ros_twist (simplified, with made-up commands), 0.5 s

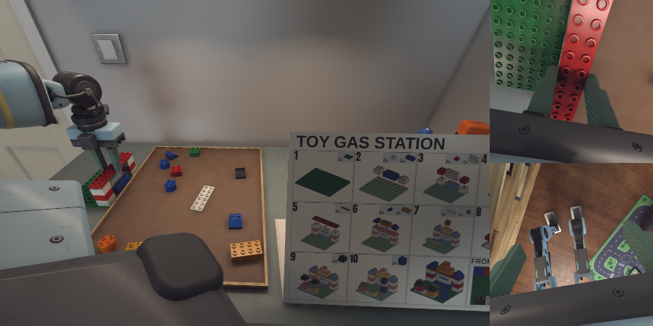R 339 -135 178, 0 0 -100, 0 -100 0, 110. L 181 681 81, 0 -1 -100, 77 -64 1, 31. Base. Head 53 34. Camera 182 71 426, 50 66 -57, 80 -60 0

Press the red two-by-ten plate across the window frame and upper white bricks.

right_twist: {linear: {x: 0.000, y: 0.000, z: 0.000}, angular: {x: 0.00, y: 0.00, z: 0.00}}
right_gripper: {position: 0.110}
left_twist: {linear: {x: 0.000, y: 0.000, z: 0.019}, angular: {x: 0.00, y: 0.00, z: 0.00}}
left_gripper: {position: 0.046}
cmd_vel: {linear: {x: 0.000, y: 0.000}, angular: {z: 0.000}}
head: {pan: 0.00, tilt: 0.00}
